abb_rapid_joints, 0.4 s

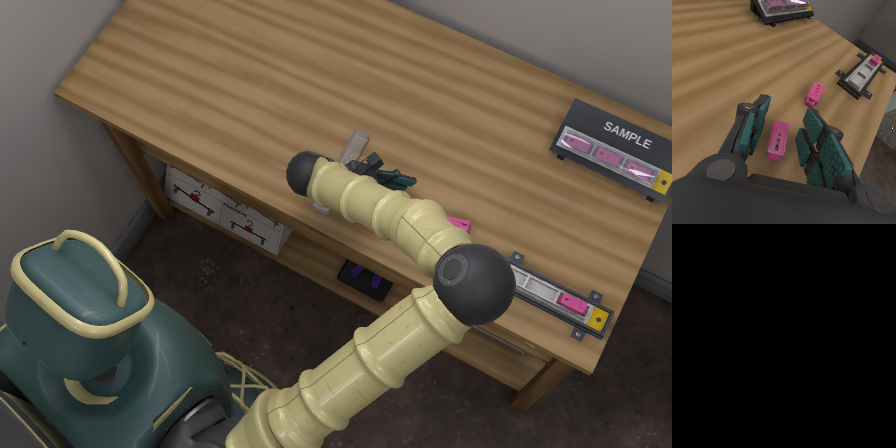R joints 126 18 53 123 72 94 142, 681 -91 53, 58 -56 -60, -69 -73 1, 46. Torso joints 491. Camera 123 -471 1567, 26 27 -93, 67 -74 -3
MoveAbsJ [125.5,18.1,53.2,123.0,72.5,94.2,141.5], vmax, fine, tool0;
g_MoveTo 45.6;
Set_torso [491.4];

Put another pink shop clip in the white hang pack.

MoveAbsJ [124.8,18.0,52.5,123.1,71.5,93.9,142.4], vmax, fine, tool0;
